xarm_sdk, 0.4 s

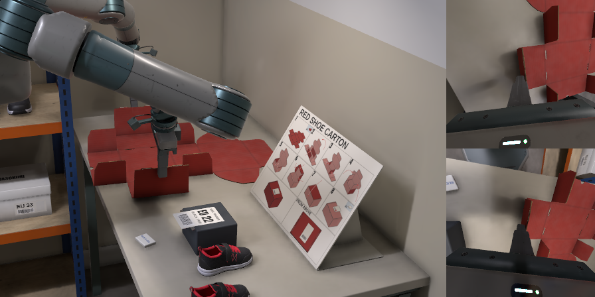R 488 -59 98, 10 25 -96, 32 91 27, 0. L 663 429 96, -7 -25 -96, -32 -91 26, 0. Base. Camera -313 -1428 898, 54 73 -42, 81 -58 3
right.set_servo_cartesian([487.9, -58.9, 97.5, 164.5, 0.9, 160.5])
right.set_gripper_position(0)
left.set_servo_cartesian([662.9, 428.8, 95.6, 164.7, -0.8, -19.2])
left.set_gripper_position(0)
base.move(0.0, 0.0, 0.0)

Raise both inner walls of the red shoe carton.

right.set_servo_cartesian([510.2, 4.4, 133.1, 158.5, 0.1, 160.6])
left.set_servo_cartesian([640.5, 364.4, 131.9, 158.9, 0.1, -19.2])
left.set_gripper_position(1)
base.move(-0.1, 0.0, 0.0)
